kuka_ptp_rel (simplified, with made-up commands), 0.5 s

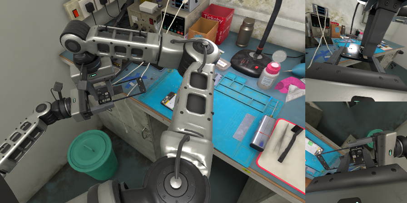R joints 90 44 -77 104 93 -103 70, 433 -183 898, 0 0 -100, 17 98 0, 39. L joints 55 5 -67 66 140 -47 91, 449 -195 863, -17 -98 0, -98 17 0, 73. Torso joints 284. Camera -8 -188 1353, 58 -20 -79, -44 -89 -9

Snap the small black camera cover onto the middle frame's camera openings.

R: PTP_REL {A1 -0.57, A2 0.21, A3 -0.22, A4 0.35, A5 -0.55, A6 0.47, A7 0.79}
R: GRIP(0.1)
L: GRIP(63.0)
